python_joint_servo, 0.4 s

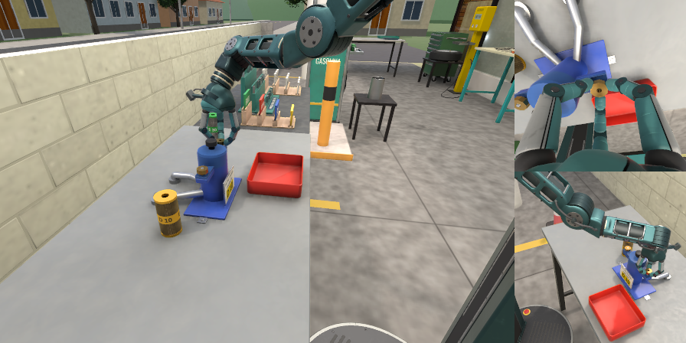R joints 5 40 45 40 -81 93, 598 27 144, -1 0 -100, -22 -98 0, 21, tips 0 -21 153, 16 9 152, -15 9 151. Torso joints 839. Base. Camera 25 519 461, 57 -65 -49, -75 -66 1
arm.servo_j([0.083, 0.699, 0.782, 0.702, -1.418, 1.622])
arm.gripper.move(0.021)
arm.move_thumb(0.000, -0.021, 0.153)
arm.move_index(0.016, 0.009, 0.152)
arm.move_middle(-0.015, 0.009, 0.151)
torso.move(0.839)
base.move(0.000, 0.000, 0.000)

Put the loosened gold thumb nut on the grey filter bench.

arm.servo_j([0.081, 0.700, 0.788, 0.702, -1.421, 1.620])
arm.gripper.move(0.006)
arm.move_thumb(0.000, -0.007, 0.146)
arm.move_index(0.002, 0.000, 0.144)
arm.move_middle(-0.001, 0.001, 0.144)
